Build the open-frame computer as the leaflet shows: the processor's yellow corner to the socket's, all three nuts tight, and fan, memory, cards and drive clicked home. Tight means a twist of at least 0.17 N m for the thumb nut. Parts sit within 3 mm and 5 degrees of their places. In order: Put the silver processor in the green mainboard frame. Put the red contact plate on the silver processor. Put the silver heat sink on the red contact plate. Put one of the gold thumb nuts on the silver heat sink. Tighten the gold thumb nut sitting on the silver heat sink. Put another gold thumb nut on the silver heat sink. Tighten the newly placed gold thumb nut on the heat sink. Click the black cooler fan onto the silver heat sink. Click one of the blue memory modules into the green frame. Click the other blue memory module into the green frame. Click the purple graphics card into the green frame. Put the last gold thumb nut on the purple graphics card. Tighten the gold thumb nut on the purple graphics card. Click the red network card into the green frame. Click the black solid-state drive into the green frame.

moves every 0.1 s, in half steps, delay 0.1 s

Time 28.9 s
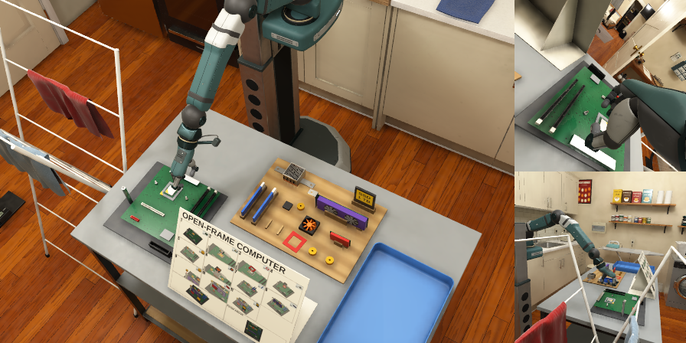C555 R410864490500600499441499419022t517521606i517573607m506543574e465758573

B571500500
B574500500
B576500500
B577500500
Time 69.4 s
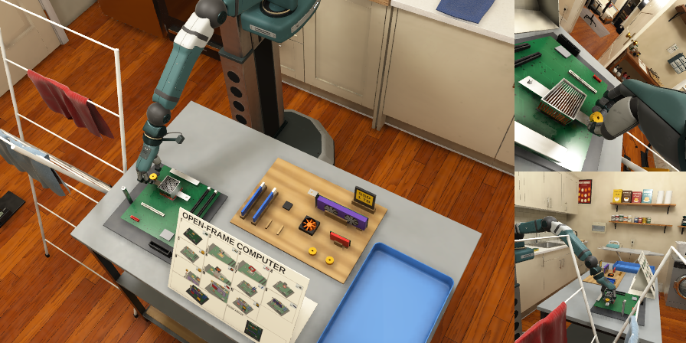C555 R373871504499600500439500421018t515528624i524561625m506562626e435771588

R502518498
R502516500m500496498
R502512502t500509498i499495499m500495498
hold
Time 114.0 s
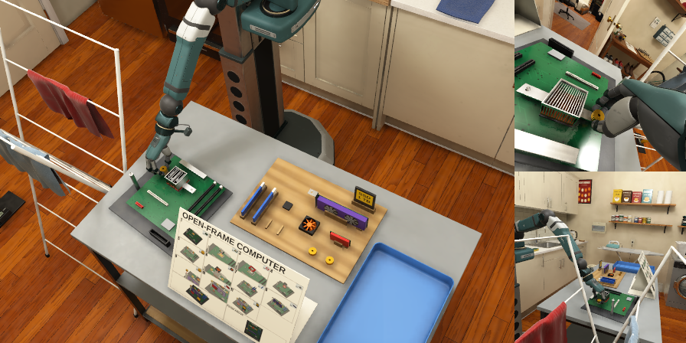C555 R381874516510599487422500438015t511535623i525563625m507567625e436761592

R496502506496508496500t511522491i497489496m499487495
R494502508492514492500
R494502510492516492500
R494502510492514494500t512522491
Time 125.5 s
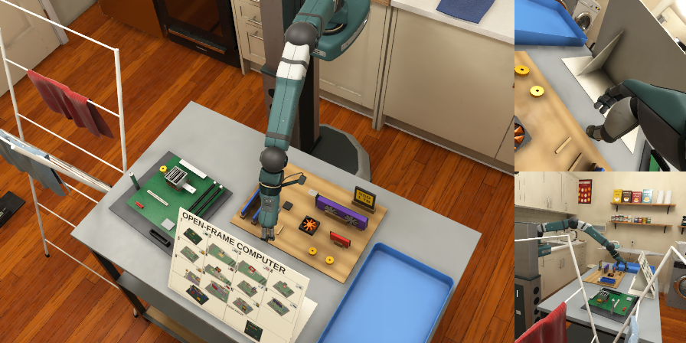C555 R482862439500600500469500405035t515522624i524572625m506572625e508767544

B549500501
B539500501
B528500500
B516500500
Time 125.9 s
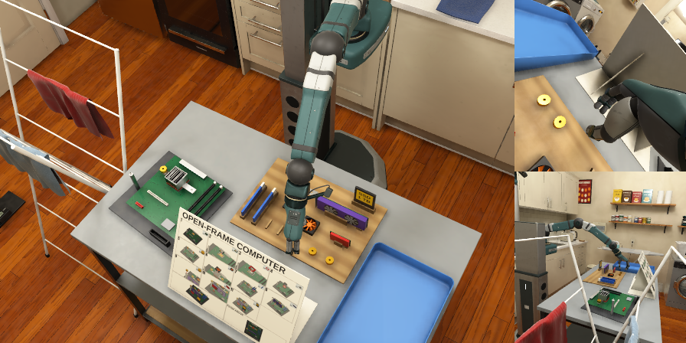C555 R494862432500600500469500405035t515522624i524572625m506572625e523767534

hold
hold
hold
hold
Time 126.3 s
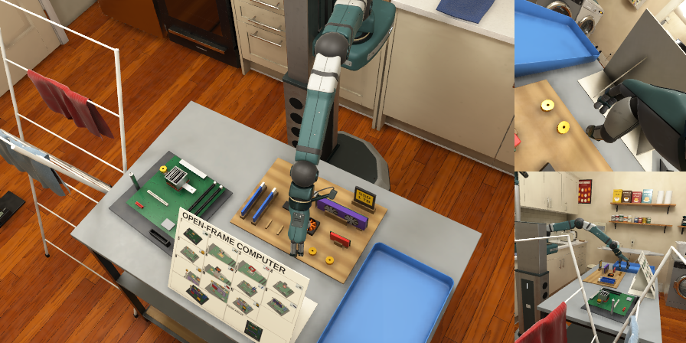C555 R495862431500600500469500405035t515522624i524572625m506572625e524767534

hold
R528506493500496500500t501496500i500503500m500503500
R556514487500492500500
R582522482500488500500
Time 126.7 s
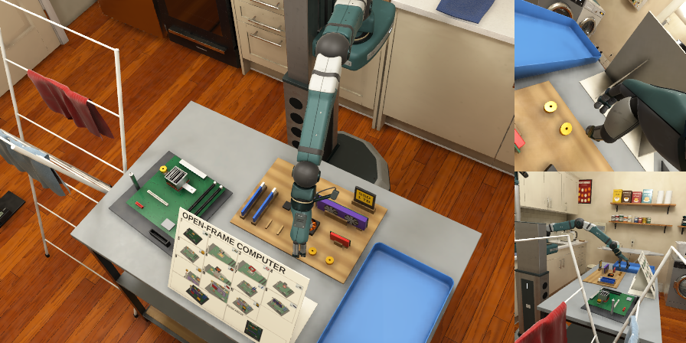C555 R502864429500600500473500404041t515519624i524575625m506575625e526768533

R586522480500486500500
R578518484500488500500
R562514489500490500500
R536510495
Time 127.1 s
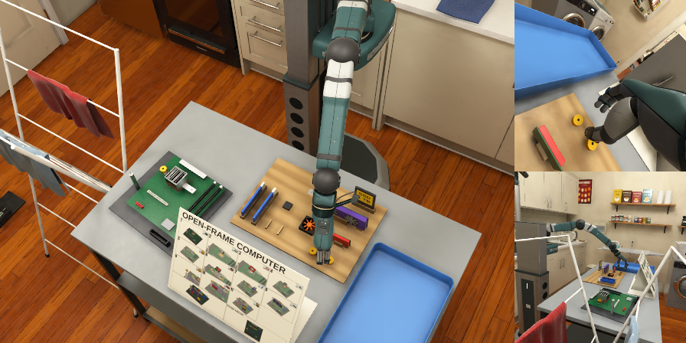C555 R515867427500600500480500402042t515518624i524575625m506575625e532770531

hold
R502500500
hold
R502502500
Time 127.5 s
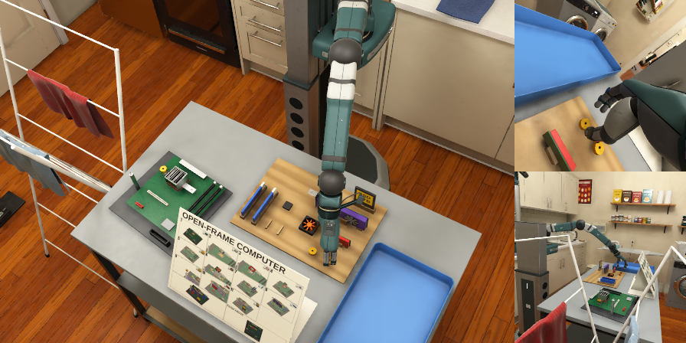C555 R517867426500600500481500402042t515518624i524575625m506575625e533771530

R500522500
R498544502
R498550502
R498538500
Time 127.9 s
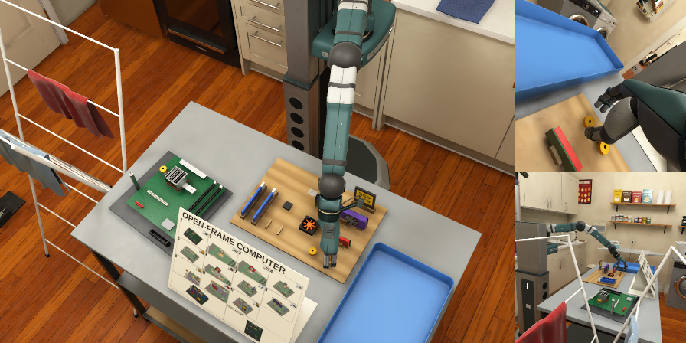C555 R517874426500600500481500402042t515518624i524575625m506575625e533775529

R500532500
R500528500
R500520500
hold
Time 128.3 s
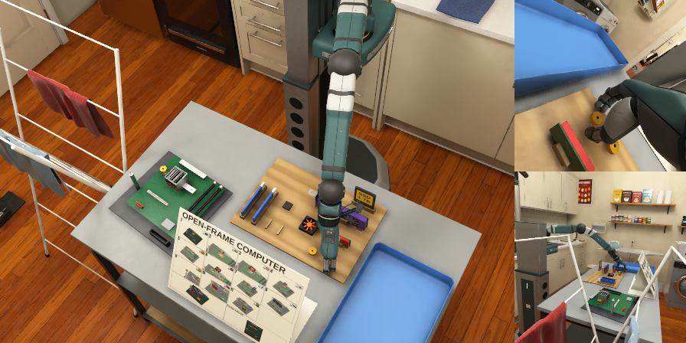C555 R517880426500600500481500402042t515518624i524575625m506575625e533780528

hold
Rt500505500i500495500m500495500
hold
Ri500495500m500495500
Rt500503500i500495500m500495500
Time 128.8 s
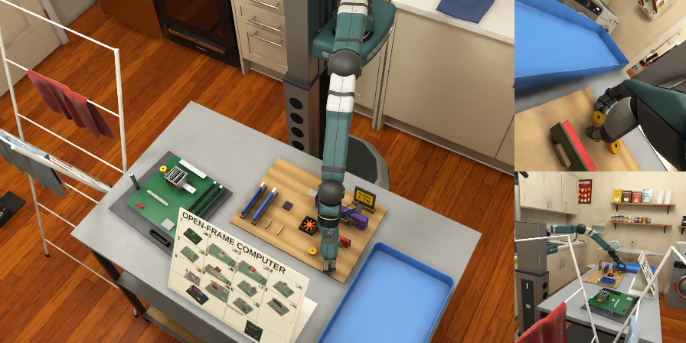C555 R517880426500600500481500402033t516522624i524571625m506571625e533780528

Rt500503500i500495500m500495500
Ri500495500m500495500
Rt499503500i500495500m500495500
Rt499503500i500495500m500495500
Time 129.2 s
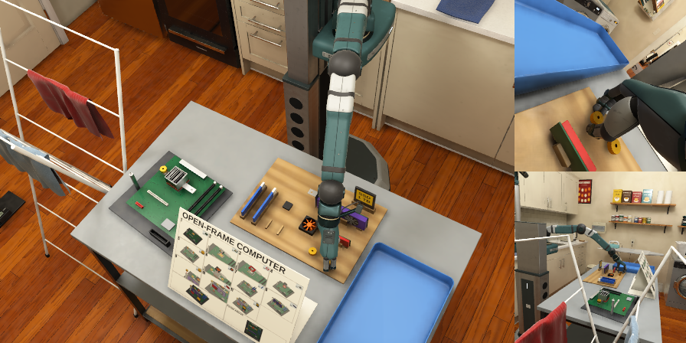C555 R517880426500600500481500402025t516525624i524565625m506565625e533780528

Ri500495500m500495500
Rt500499500i500495500m500500499
Ri500495500m500501500
Rt500502500i500499500m500498500
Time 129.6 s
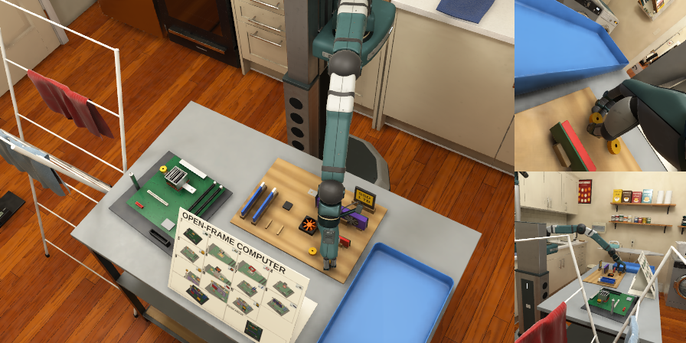C555 R517880426500600500481500402020t515525624i524559626m506562625e533780528

Rt501507499i499499499m500496499
Rt501508499
Rt501506499
Rt500506499i500498499m500497499
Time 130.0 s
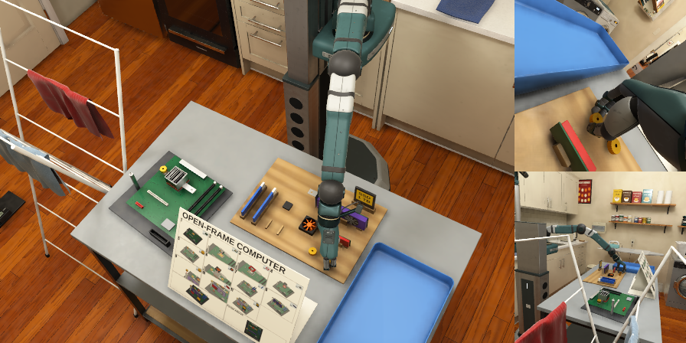C555 R517880426500600500481500402018t515527624i524559625m506561625e533780528

Rt500507499i500497499m500496499
hold
Rt500508498i499496499m500495498
R500496500
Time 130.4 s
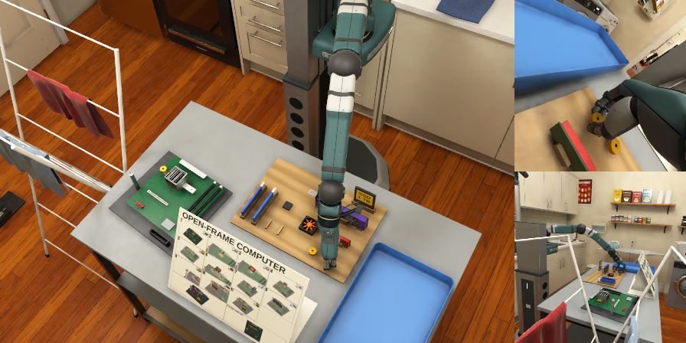C555 R517880426500600500481500402018t515527624i524559625m507562626e533780528

R498482500m499494498
R494466502t500508498
R472462507500504500500t500509498
R446472511500508500500
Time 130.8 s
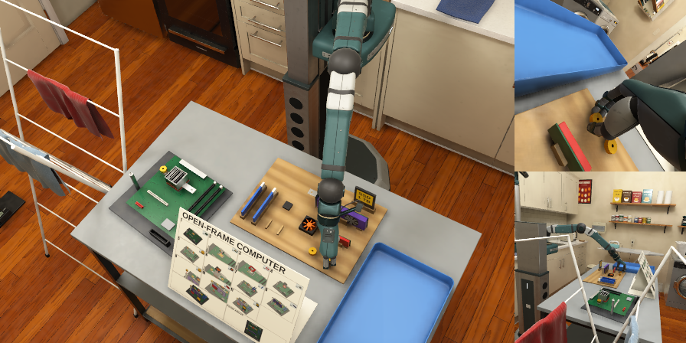C555 R516876427500600500481500402017t515527624i524558625m506561626e532776529

R418484518500514500500
R400490522500516500500
R393490528500518500500t500510498
R389490534500518500500
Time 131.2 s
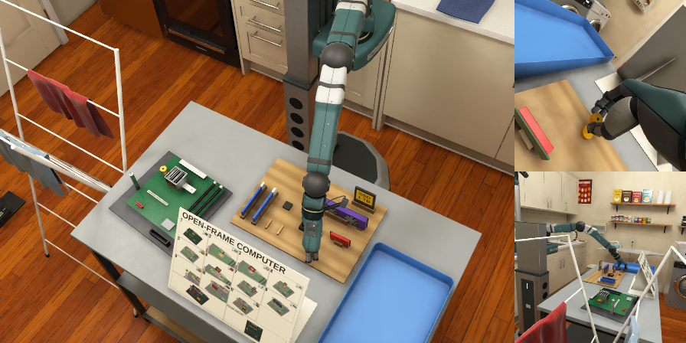C555 R499873430500600500471500404017t515527624i524558625m506561626e524774532

R389490538500518500500
R391492540500518500500i499496499
R393492544500516500500
R399492546500516500500m500494497
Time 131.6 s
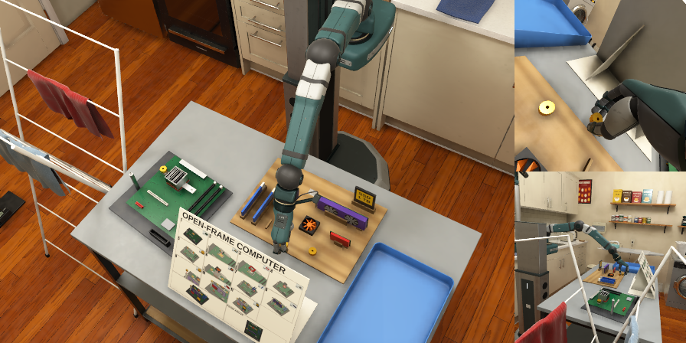C555 R477871438501600500459500409017t515528624i524558625m506561626e514773536

R415492542500514500500
R435494533500510500500
R462498519
hold
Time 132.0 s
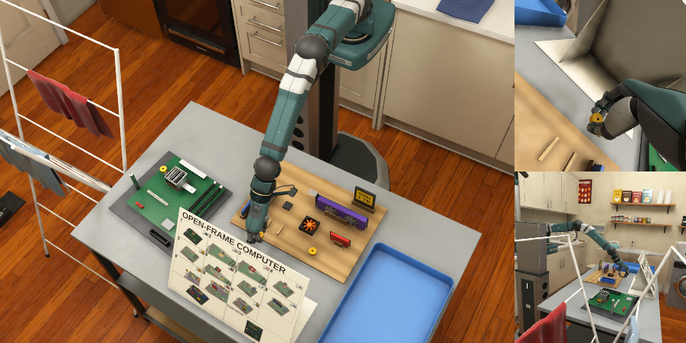C555 R461869446500600500451500413017t515528624i524558625m506561625e509772539

R498500502500500500500
hold
B499500500
Rt499511497m500494498 B492500500
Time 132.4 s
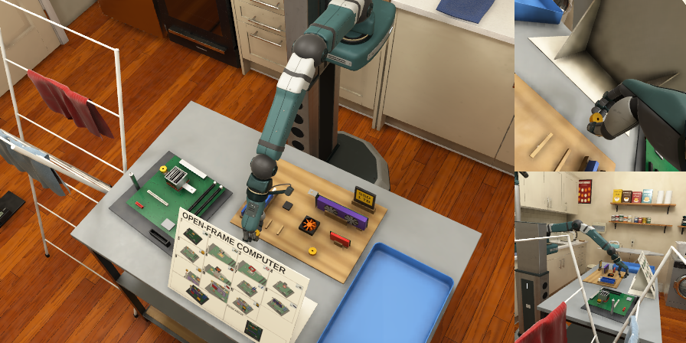C555 R461869446500600500451500413017t515527624i524558625m506561625e508772539

B478500500
B462500499
R494498504 B449500499
B442500499
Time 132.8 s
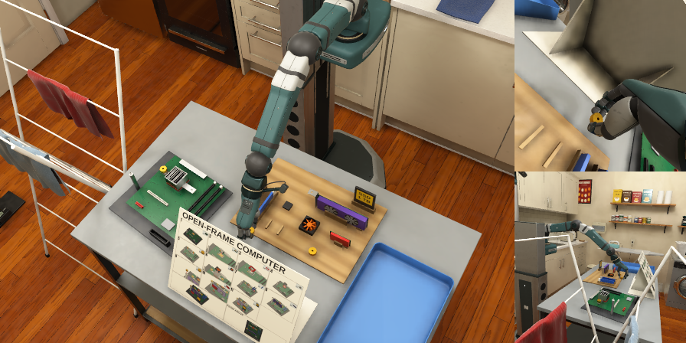C555 R452869452500600500451500413017t514528624i524558625m506561626e497772546

B440500499
B443500499
B452500499
B465500499
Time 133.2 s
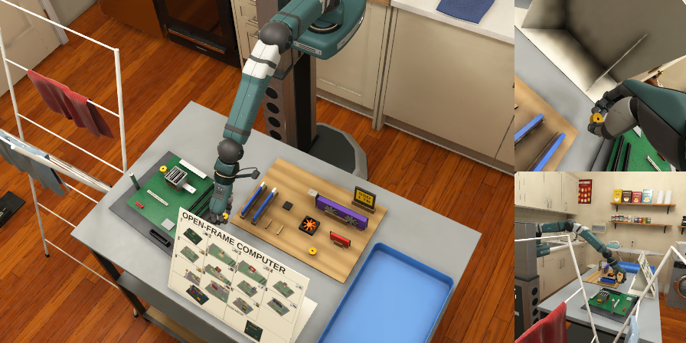C555 R431869465500600500451500413017t514528624i524558625m506561626e478772559

B481500500
hold
hold
hold
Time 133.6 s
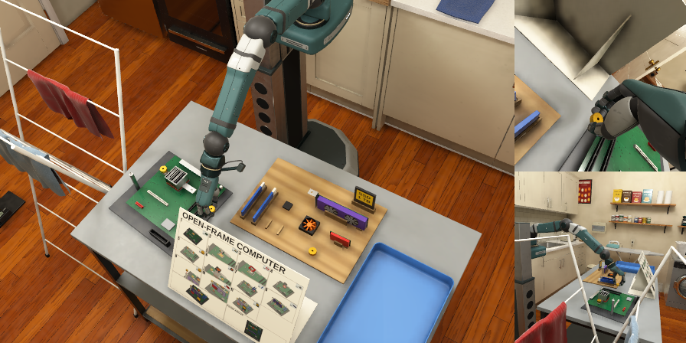C555 R426869469500600500451500413017t514528624i524558625m506561626e474772562

hold
R496500504
R482500520500504500500
R463500541500508500500
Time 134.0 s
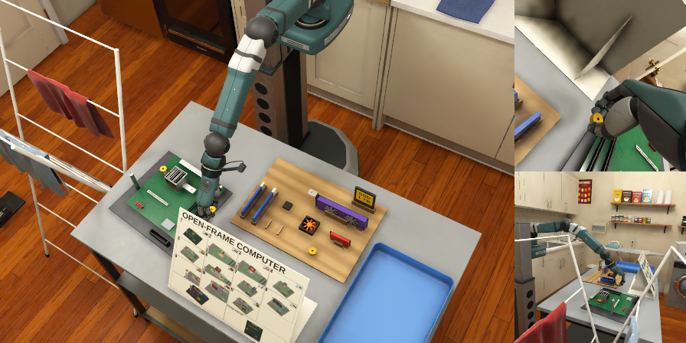C555 R425870469500600500451500413017t514528624i524558625m506561626e473771562

R443498559500512500500
R438498572500514500500
R438500576500514500500
R442500573500514500500
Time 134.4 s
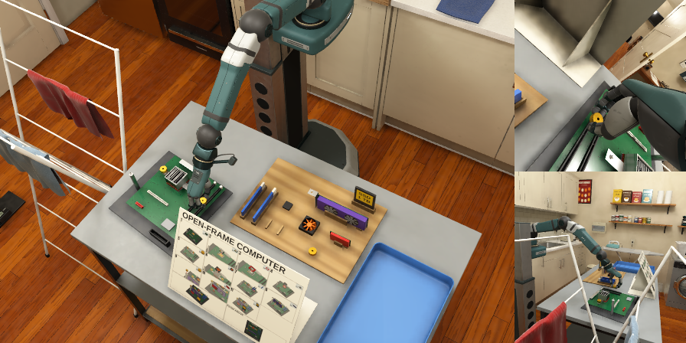C555 R414869481500600500443500418017t514528624i524558625m506561626e468765568

R452500563500512500500
R463500551502510500500
R479498529
Rt501510497m500493497
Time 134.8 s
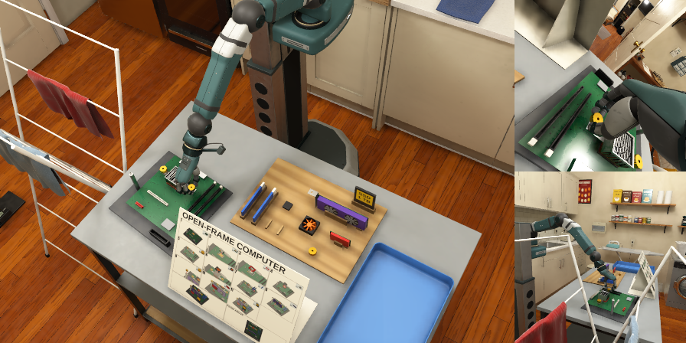C555 R406870493500600500437500422017t514528624i524558625m506561626e464762572

R498500502
hold
hold
hold
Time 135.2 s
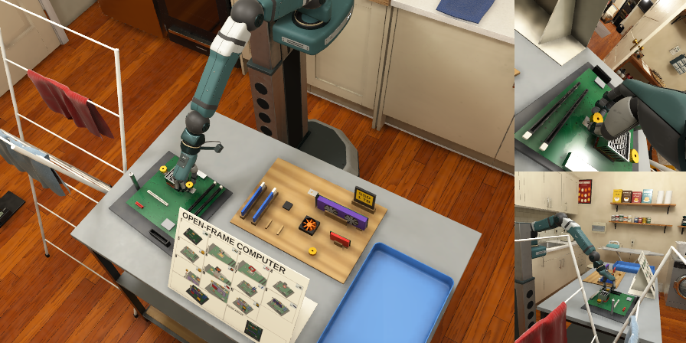C555 R405870494500600501437501422017t515528624i524558625m507561626e464762572

R502506500500500502500
R504514498498498502500
R504520500500498502500
R502516500
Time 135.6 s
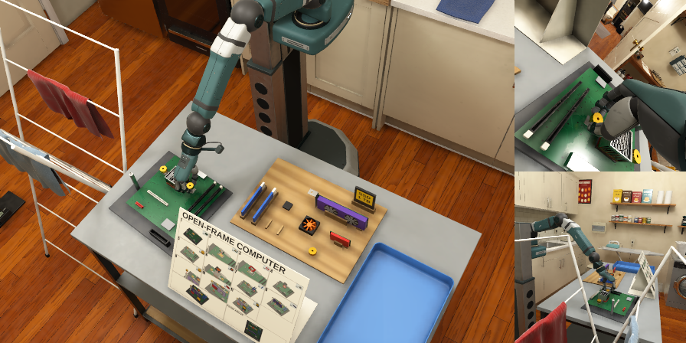C555 R405872494499600500438500422017t515528624i524558625m507561626e464764571

R500510500
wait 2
Rt500505499i500499500m500497499
Rt500501500i500501500m500500501
Rt500498500i500502500m500502500
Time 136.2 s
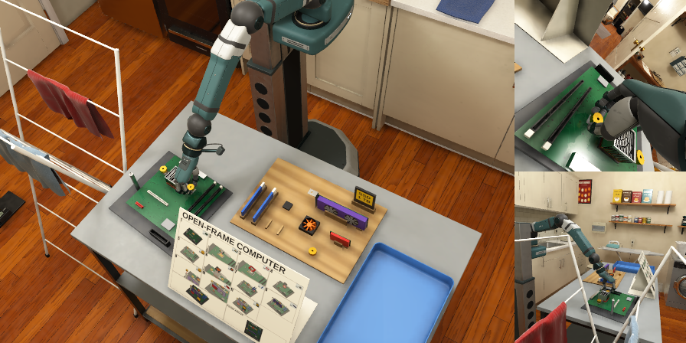C555 R405873493499600500438500422018t515527624i524559625m507562626e464764571

Rt500496500i500504500m500504500
Rt500491500i500513500m500511499
Rt500493500i500513500
Rt500498500i500509500
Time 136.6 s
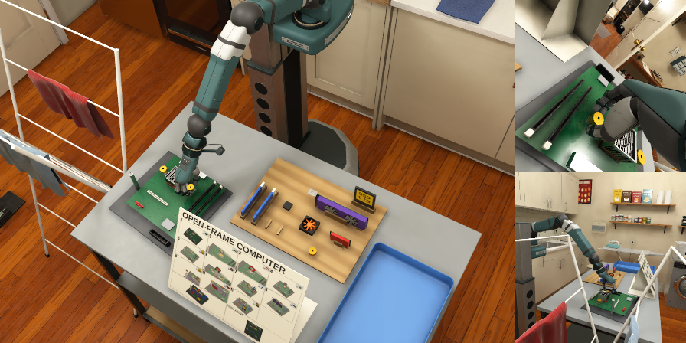C555 R405873494499600500438500422036t515520624i524570625m507571625e464765571

Rt500502500i500502500m500502500
R494500508500502500500
R483498522498506498500
R478498519498508498500
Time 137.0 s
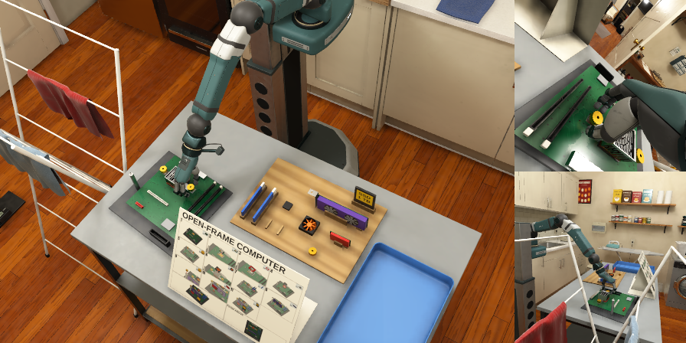C555 R404873495500600500436500423036t515521624i524572625m507573625e463764572

R480498492
R491500470500498500500
R507500466500494500500
R521498473500494500500
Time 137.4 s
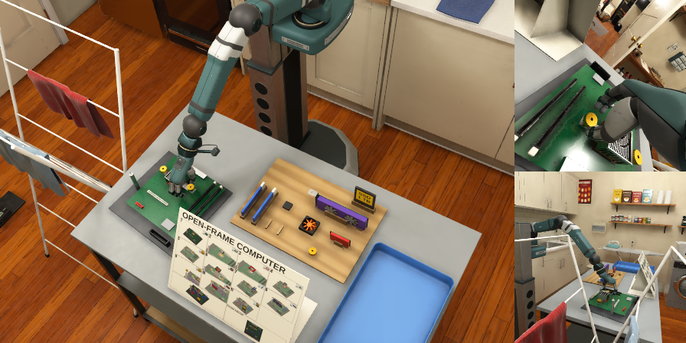C555 R402873492500600500436500423040t511517624i524572625m507573625e463767571

R528498479500494500500t505505500
R530500489t506508500
R528500505t505508500
R525500521t501503500
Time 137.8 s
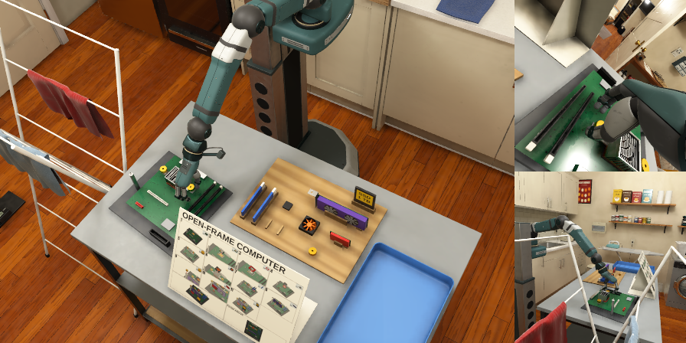C555 R408873491500600500438500421034t516523624i524572625m507573625e465765570

R523498529t499499500
R513500532
R497500530500502500500
R481502530500506500500m499496500
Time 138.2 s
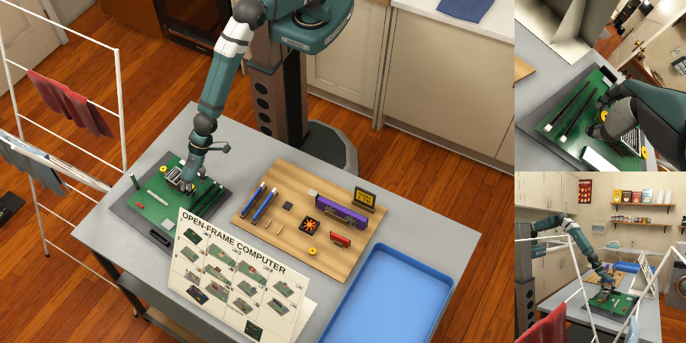C555 R410873495500600499438499422039t515521624i524572625m508579626e466760572

R469502535500508500500m498492499
R465502523m498488498
R466502503502504498500m499489497
R470502483i498491499m500497499
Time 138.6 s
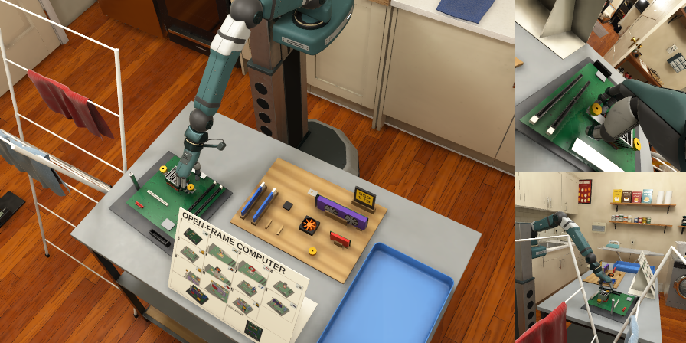C555 R404873498500600500435500424036t515521624i525576626m506570625e463762573

R477500467500500500500i498493499m500502500
R491500462500496500500i500499500
R507500468
R519498474500494500500i501502500m500501501
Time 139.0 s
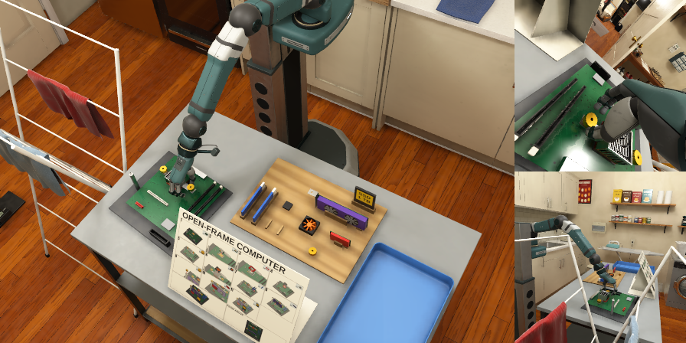C555 R402873492501600500436501423039t511517625i524571625m506571625e462767571

R527498479t504505500
R532500489498496502500t506508499i500501500
R528500505t505509499
R525500521500498500500t501503500
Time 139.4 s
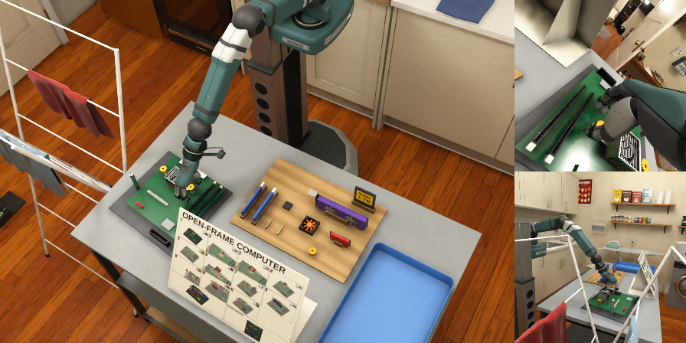C555 R408873490500600500438500421035t516522624i524572625m506572626e465765570

R523498529t499499500
R515500532500502500500
R497500530500504500500
R479502533500506500500
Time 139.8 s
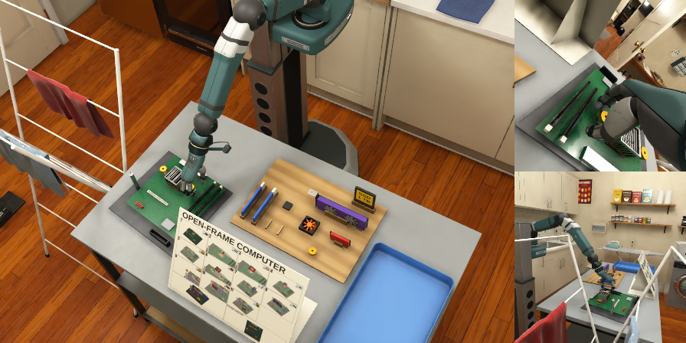C555 R411873495499600499438499422039t515522624i524572625m507579627e466760572

R467502535502508498500m499492498
R465502523m499489497
R466502503502504498500i498494499m500490497
R472502483500502500500i498491499m500497499
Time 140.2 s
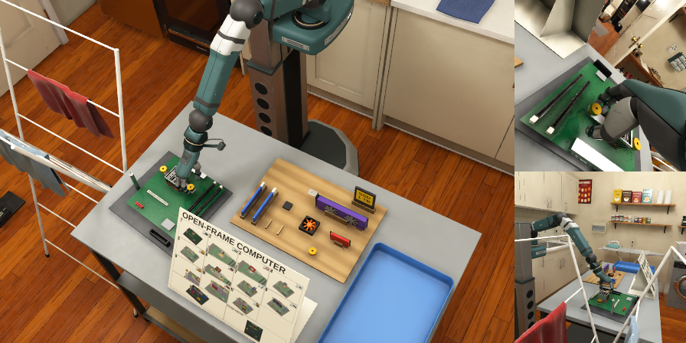C555 R404873498500600500435500424037t515521624i525576626m506570624e463762573

R477500467500500500500m500501500
R491500462500498500500i500499500m500503501
R507500466500496500500i500501500
R519498474498494502500
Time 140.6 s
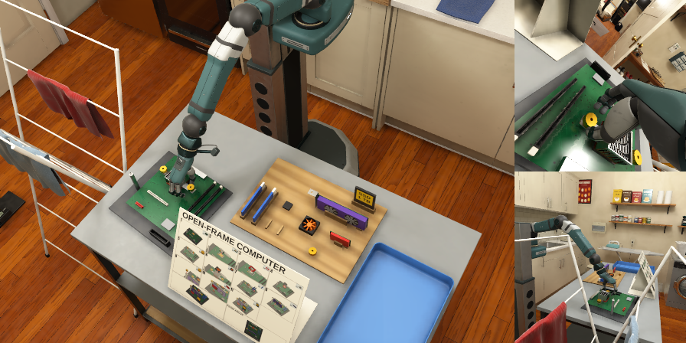C555 R402873492501600500436501423039t511517624i524571625m506572625e462767571

R529500479498494502500t504505500
R532500489500496500500t506508500
R528500505t505509500
R525500521t501503500
